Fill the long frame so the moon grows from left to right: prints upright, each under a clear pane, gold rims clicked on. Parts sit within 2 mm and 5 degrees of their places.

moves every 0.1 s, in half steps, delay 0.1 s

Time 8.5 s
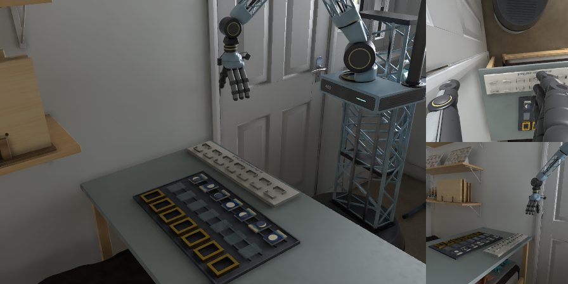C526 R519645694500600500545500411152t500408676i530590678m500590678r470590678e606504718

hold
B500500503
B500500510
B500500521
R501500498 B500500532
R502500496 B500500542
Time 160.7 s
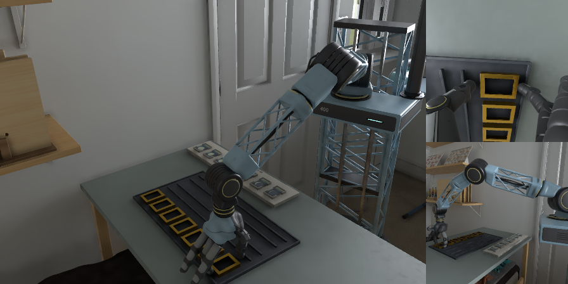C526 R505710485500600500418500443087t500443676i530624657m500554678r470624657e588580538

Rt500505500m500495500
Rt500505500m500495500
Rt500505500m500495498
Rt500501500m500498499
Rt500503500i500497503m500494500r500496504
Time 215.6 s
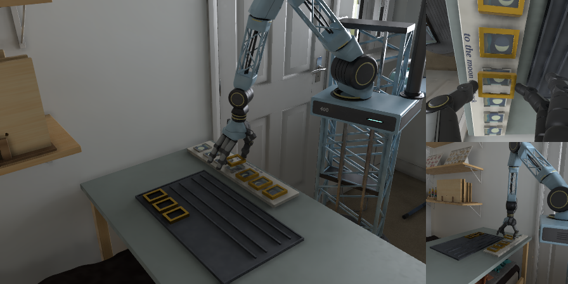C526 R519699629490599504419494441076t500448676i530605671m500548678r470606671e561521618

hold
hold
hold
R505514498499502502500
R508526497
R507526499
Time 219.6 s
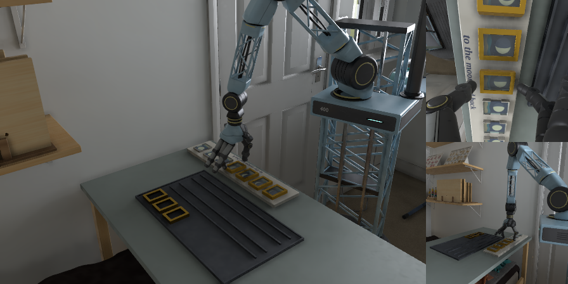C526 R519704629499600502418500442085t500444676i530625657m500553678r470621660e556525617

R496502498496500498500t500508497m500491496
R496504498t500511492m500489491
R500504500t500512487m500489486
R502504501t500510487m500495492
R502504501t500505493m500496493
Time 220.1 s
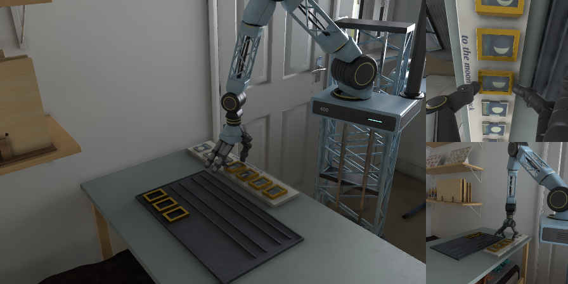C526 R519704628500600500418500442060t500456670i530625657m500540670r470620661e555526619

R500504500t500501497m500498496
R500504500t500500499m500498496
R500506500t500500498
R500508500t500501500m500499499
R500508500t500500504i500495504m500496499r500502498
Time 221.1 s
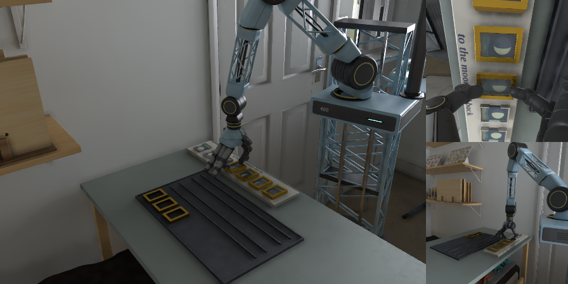C526 R519708629499600500418500442049t500462658i530624657m500535660r470619662e552529620

R500536500
R500540500m500500503r500504497
R500540500t500501504m500499504
Rt500501505m500498505
Rt500501506m500497505
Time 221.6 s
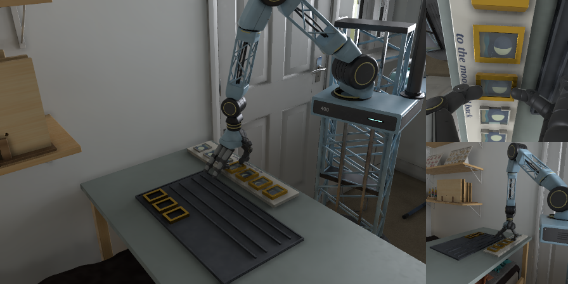C526 R519710629500600500418500442051t500462655i530624657m500536657r470624657e551530620

Rt500502507m500497506
R502534501t500501508m500500510
R500516500t500495514m500504516
R500498500t500493516m500505520e504494504
R502480501t500490518m500513523e518484495
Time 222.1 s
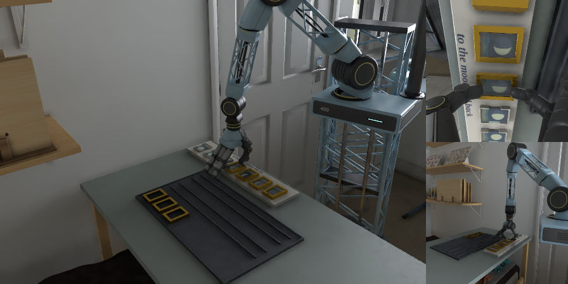C526 R518708628500600500418500442048t500462662i530624657m500534663r470624658e553528619

R503470499t500488513m500514517e526478488
R491466487t500486507m500525511e529480474
R474466467t500489501m500524503e529488456
R456466440t500492498m500511497e527496437
R444470420m500503495
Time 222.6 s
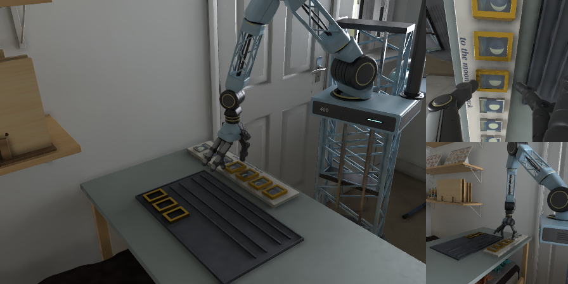C526 R515699624500600500418499442087t500445678i530624657m500556683r470624658e561524611

R433480406
R427490399m500499497
R428496397
R427498399
R427500399e495548437
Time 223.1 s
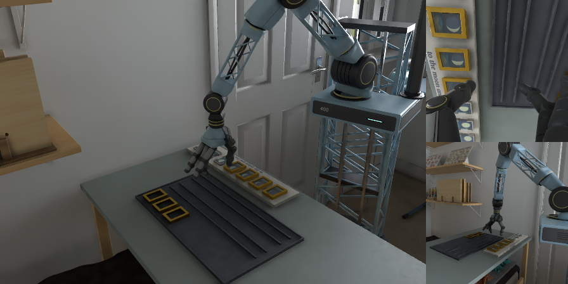C526 R499695601500600500418500442089t500443676i530624657m500555678r470624658e563530596

R427502399
R426502396
R426502398
R427504401
R428508402
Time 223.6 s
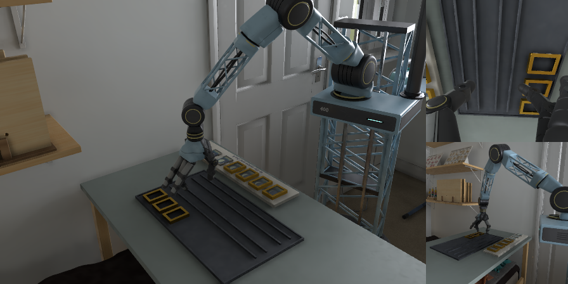C526 R479695572500600501418501442089t500443676i530624657m500555678r470624658e559547578

R435514410e480568463
R445520426e480566468
R463524448
R478526469
R490524488
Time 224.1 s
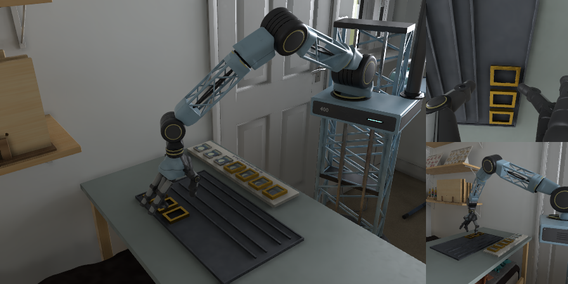C526 R465699552500600501418501442089t500443676i530624657m500555678r470624658e555562571

R495516497
R500508500
hold
hold
hold
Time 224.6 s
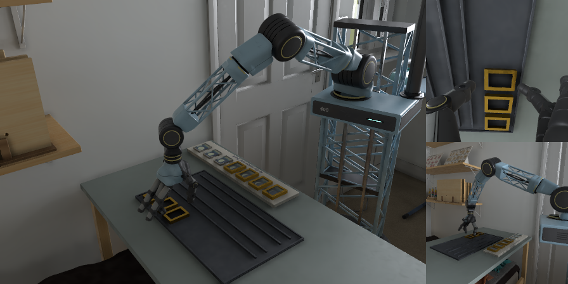C526 R464702551500600500418500442089t500443676i530624657m500555678r470624658e554564571

R499500502
hold
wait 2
R495518497
R491534496500498500500
R495534497
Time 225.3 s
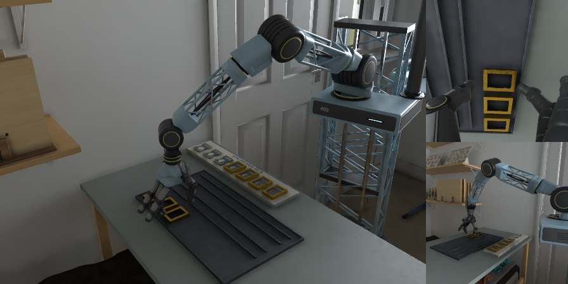C526 R463706550500600500419500442089t500443676i530624657m500555678r470624658e552567571

R502518501
R507508504
R506506505
R503508504
R502508501
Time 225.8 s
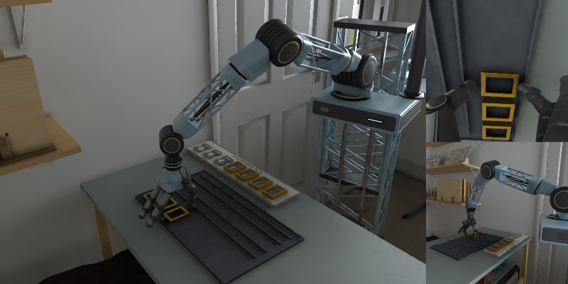C526 R464709551500600500419500442089t500443676i530624657m500555678r470624658e552568571

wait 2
Rm500501500
hold
Rt500501500m500498500
Rt500505500m500495500
hold
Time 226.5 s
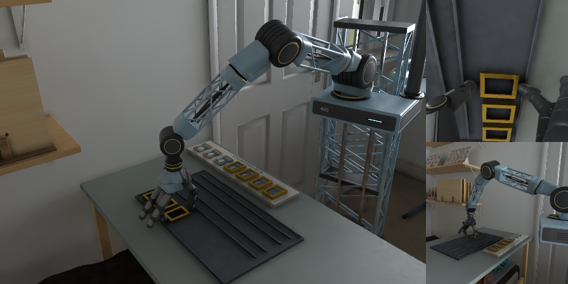C526 R464710551500600500419500442087t500443676i530624657m500554678r470624658e552568571

Rt500505500m500495500
Rt500505500m500495500
Rt500505500m500495499
Rt500500499m500499500
Rt500502500i500498502m500495500r500499500
Rt500503500i500494505m500494500r500496503
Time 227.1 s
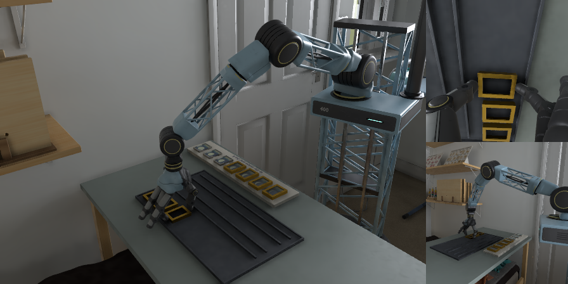C526 R464710551500600500419500442078t500448676i530624657m500549678r470624658e552568571

R500494500t500504500i500493506m500493500r500494505
R501484503t500505500i500492506r500496503
R507458517i500492506r500499501
R518436536i500492506r500500499
R531428564501500503500i500492505r500501499
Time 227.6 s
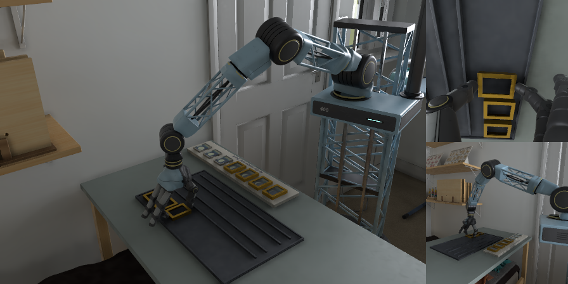C526 R465704553500600500419500441076t500448676i530614665m500548678r470613667e554561573

R541438588i500493504e534414530
R548456602502500501500i500495503r500495503
R550472605504502502500
R551486608504502502500
R553494609503500504500r500495503
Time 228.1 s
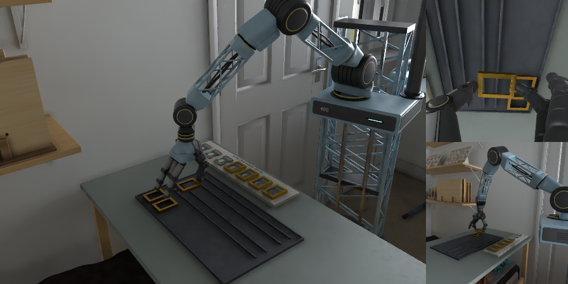C526 R476692577496600501419498442076t500448676i530606671m500548678r470609668e561541583

R552500611
R553500609502500501500e505460549
R551500608504500502500
R551500608504500502500
R550498610503500504500
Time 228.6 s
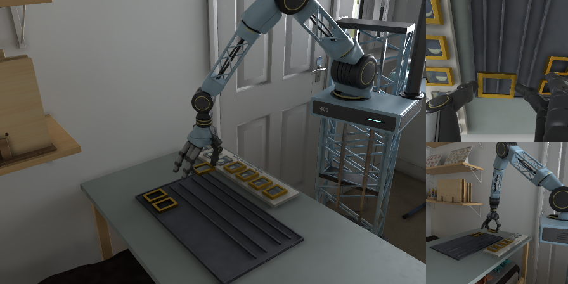C526 R489692606493600502419496441076t500448676i530606671m500548678r470606671e562529599

R551500608
R553502609502502501500
R550506605504502502500
R546512597503500504500
R540518580
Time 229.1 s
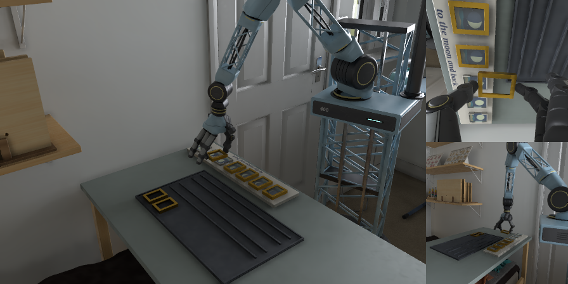C526 R501692632491600504419495442076t500448676i530606671m500548678r470606671e561522615

R528520556
R515524532
R506524514
R502520505
hold
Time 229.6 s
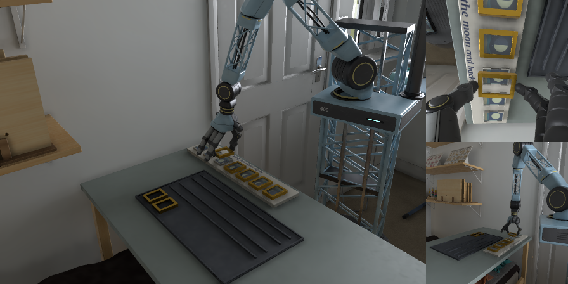C526 R507699646490599504419494442076t500448676i530606671m500548678r470606671e555523629

hold
hold
hold
hold
R504514497
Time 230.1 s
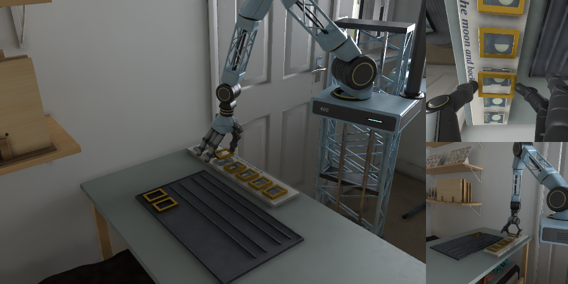C526 R507699646490599504419494442076t500448676i530606671m500548678r470606671e555523629

R506526496
R505526498
R502516501
R498508499
R494504499
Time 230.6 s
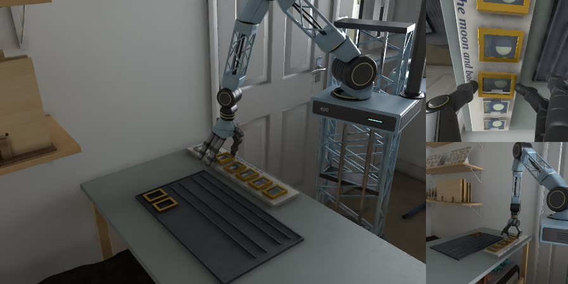C526 R508704645490599504419494442076t500448676i530606671m500548678r470606671e552527631

R493502501499500497500
R496504503497500492500e493512483
R497508501496500489500
R498510499497500487500
R500508500
